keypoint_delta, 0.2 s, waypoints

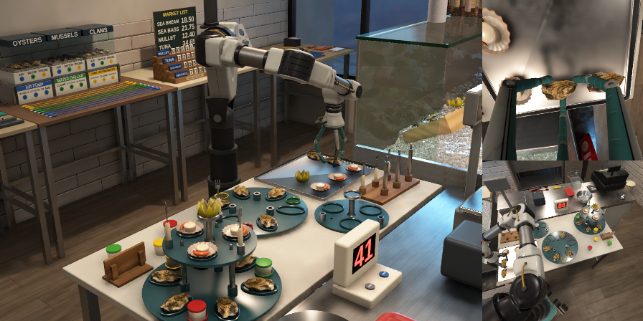R 334 804 2068, 0 100 0, -13 0 99, 48, tips 0 -31 200, 25 15 199, -27 16 199. Base. Camera 820, -1 36 93, 100 2 0

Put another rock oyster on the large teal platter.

R500497500498500515502500485t500503500i499499500m504497499 B500500500
